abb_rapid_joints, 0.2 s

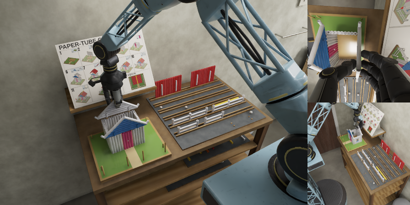R joints -14 45 10 87 -11 47 33, 769 268 212, 2 0 -100, 100 -7 2, 6, tips 0 -16 175, 30 13 178, 0 14 177, -30 14 178. Torso joints 605. Base. Camera -77 489 870, 70 -35 -62, -47 -88 -3
MoveAbsJ [-14.1,45.4,10.3,87.5,-10.6,47.0,32.6], vmax, fine, tool0;
g_MoveTo 6.5;
Set_thumb [0.0,-16.2,175.1];
Set_index [30.3,13.3,177.7];
Set_middle [0.0,13.5,177.5];
Set_ring [-30.3,13.7,177.8];
Set_torso [605.2];
Set_base [0.0,0.0,0.0];

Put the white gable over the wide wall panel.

MoveAbsJ [-14.2,45.8,10.2,87.6,-10.7,46.5,32.7], vmax, fine, tool0;
g_MoveTo 0.0;
Set_thumb [0.0,-4.5,170.4];
Set_index [30.3,6.4,175.0];
Set_middle [0.0,7.8,175.3];
Set_ring [-30.3,7.4,175.6];
Set_base [0.2,0.0,0.0];
